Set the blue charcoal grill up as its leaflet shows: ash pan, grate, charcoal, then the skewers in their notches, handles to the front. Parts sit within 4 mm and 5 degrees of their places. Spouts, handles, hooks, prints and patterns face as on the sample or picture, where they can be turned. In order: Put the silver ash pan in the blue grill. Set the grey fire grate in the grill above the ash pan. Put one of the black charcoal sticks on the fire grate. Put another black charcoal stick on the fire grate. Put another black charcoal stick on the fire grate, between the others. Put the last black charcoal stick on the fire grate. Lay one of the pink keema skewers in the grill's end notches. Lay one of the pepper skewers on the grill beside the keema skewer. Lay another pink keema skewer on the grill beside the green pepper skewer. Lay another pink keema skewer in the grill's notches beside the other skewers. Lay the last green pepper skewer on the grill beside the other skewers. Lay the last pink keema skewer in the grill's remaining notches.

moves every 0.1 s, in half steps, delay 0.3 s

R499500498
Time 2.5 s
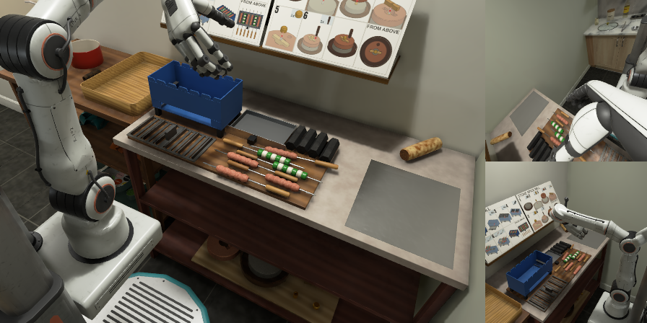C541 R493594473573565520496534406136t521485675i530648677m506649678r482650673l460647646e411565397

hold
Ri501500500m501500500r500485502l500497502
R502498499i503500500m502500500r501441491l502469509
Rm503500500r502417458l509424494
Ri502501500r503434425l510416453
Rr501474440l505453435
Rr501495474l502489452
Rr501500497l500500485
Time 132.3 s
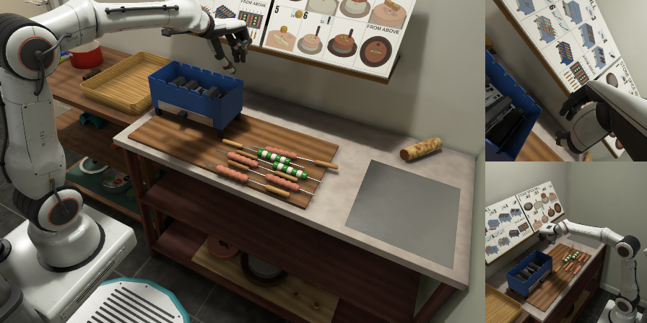C541 R501630521539591510539474588032t521537677i534591678m509591678r486557594l470556584e403567402

R592536450504496500500t500506499i500498500m500498499r500500499l500500499
R589544449503494503500t499497501i501503501m500503501r500500502l500500501
R586548450501494504500t500499501m500502501r500500501
R584554451499496507500
R579560451496496510500
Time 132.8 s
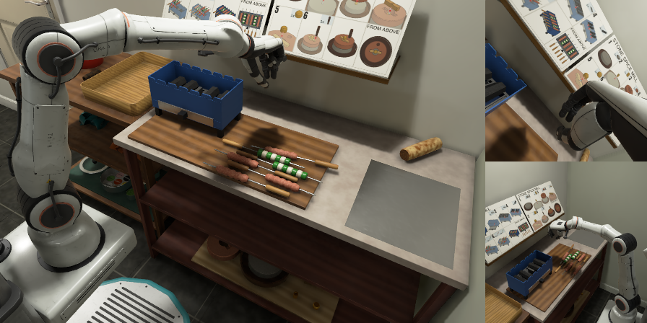C541 R526638508537592515536471589020t522546676i533587678m509587677r486557593l470556584e413569404

R576564452494496513500
R573568451494496513500
R571572452493496516500
R569572453492496518500
R567574453492496518500
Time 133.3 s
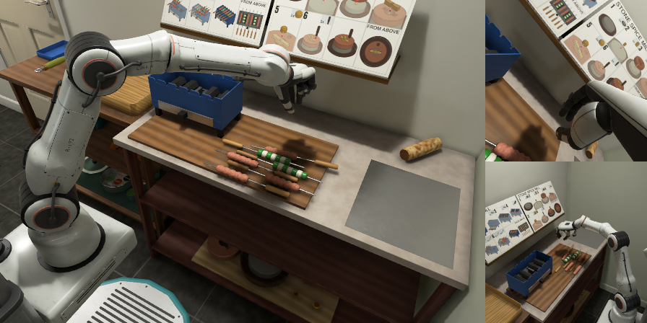C541 R548654494527595514534477591024t522544677i534589678m509589678r486557594l469556584e432577407

R563574453494498517500
R557570455493498516500
R550560463494498513500
R534546473496500510500
R523530482498500505500
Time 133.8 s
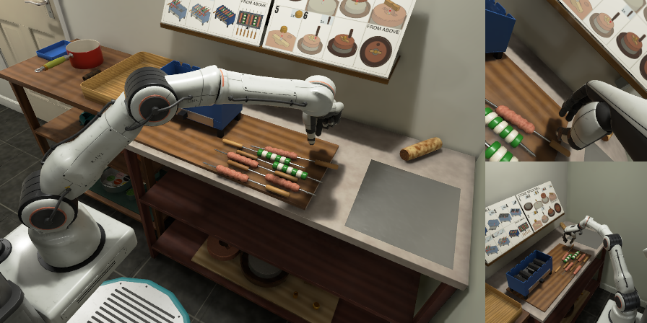C541 R566675481509599509533489594024t522544677i534589678m509589678r486557594l469556584e455596409

R510510492499500503500
hold
hold
hold
hold
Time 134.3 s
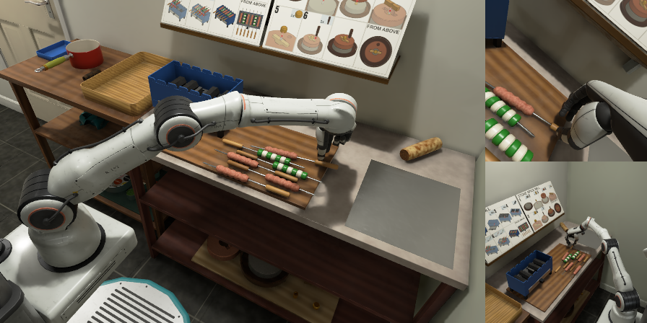C541 R573685476501600506533494594024t522544677i534589678m509589678r486557594l469556584e467612409

hold
hold
hold
R494498502
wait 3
R497516499501500497500
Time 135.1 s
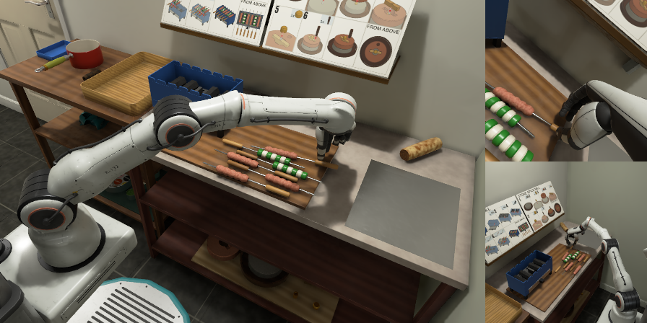C541 R572684476501600506533494594024t522544677i534589678m509589678r486557594l469556584e467612409

R499536498
R499544498502500499500
R499540498
R497530499
R497520497
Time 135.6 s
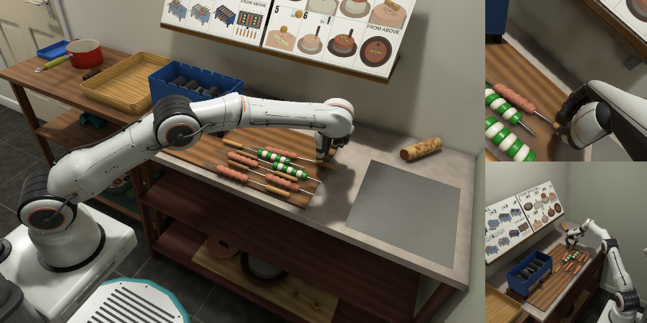C541 R573690476502600506533493594024t522544677i534589678m509589678r486557594l469556584e467612409

R497508499
R497500499
hold
hold
Rt500503500i500497500m500497500
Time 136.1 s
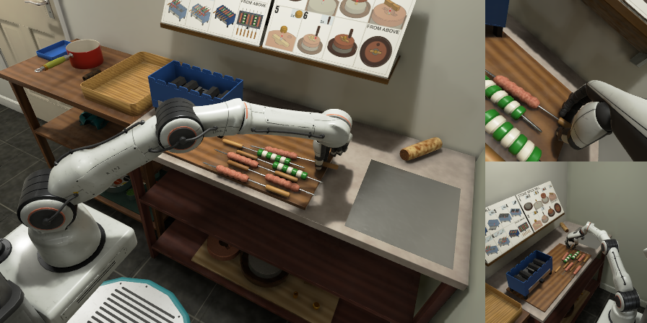C541 R573696476502600507533493594024t522544677i534589678m509589678r486557594l469556584e468614409

Rt500506500i500495500m500495500
Ri500495500m500495500
Rt500506500i500495500m500495500
Rt500506500i500495500m500495500
Rt500507498i499497499m500497499
Rt501519493i498492497m499493496r500501497l501500497
Rt503531487i497486494m499487493r500500496l501501496
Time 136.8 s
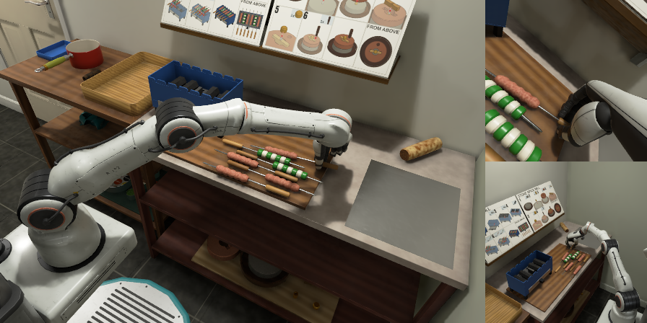C541 R573696476502600507533493594014t522548677i534584678m509584678r486557594l469556584e468614409

R497494499t504534486i497484493m499485492r500500496
R499476498503500503500i497484494m499484493r500500496l501501496
R499452498503500507500t504533487r500500496
R496432500504502509500m499485493r500501496l501501497
R489422504506504509500i496483494r500501496l500501497
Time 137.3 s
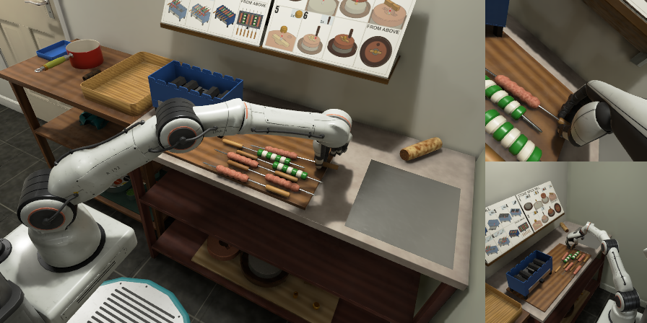C541 R573696476502600507533493594010t521551676i534583678m509582678r486557590l470556581e468614409

R477416512508510503500
R463414519510516498500r500501496l500501497
R450410527510520494500
R447404528511522491500r499501497l500501497
R445404529511522491500
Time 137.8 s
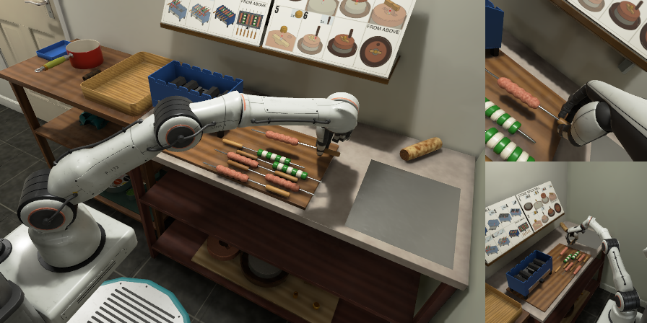C541 R571679477497599512537490592010t522551676i533583678m508582677r486558584l470558576e466610408

R442406528510522492500t503533487r499502499
R436406528510524492500
R435412526512522493500
R428414525514522492500
R423420523513522495500
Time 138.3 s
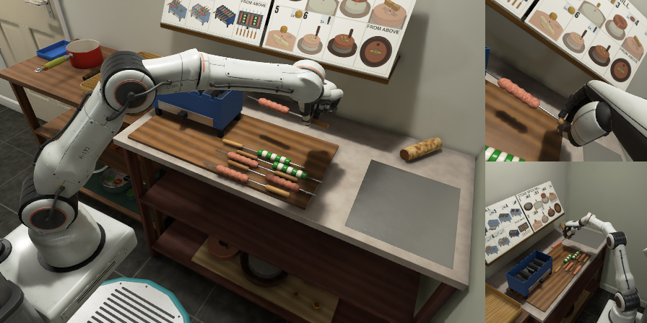C541 R558655486508597521554478581010t521551676i533583678m508582677r486559580l469559572e443584406

R416424521514522497500
R413430520514522497500
R416442517511520500500
R422454514510518503500
R428466510508516503500
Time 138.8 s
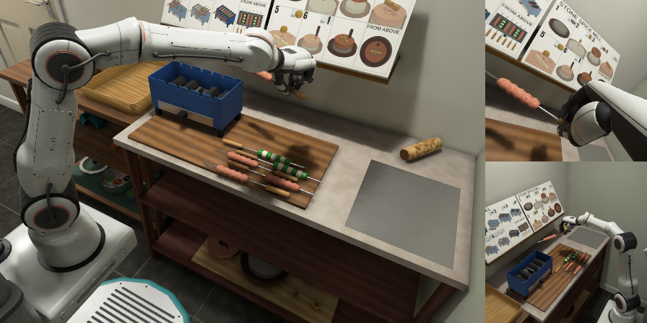C541 R539633493520593530568465564010t521551676i533583678m508582677r485560580l469559572e417570400

R428474510507514506500
R426478508506514509500
R423482507504514509500
R419488507504514509500
R411494508506516510500
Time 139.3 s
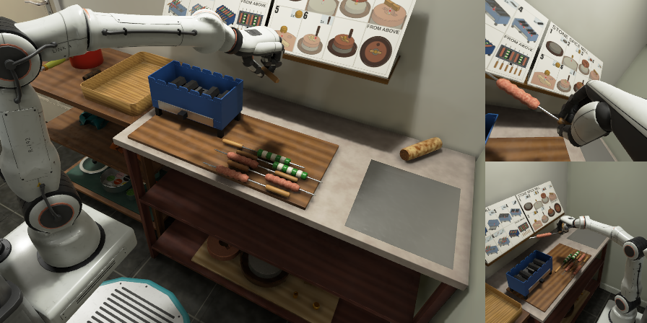C541 R519621497525591534578460548010t521551676i533583678m508582677r485560580l469559572e399565392

R403500507506518510500
R397508507505520513500
R393516507505520513500
R393522509505520513500
R394528510506520515500
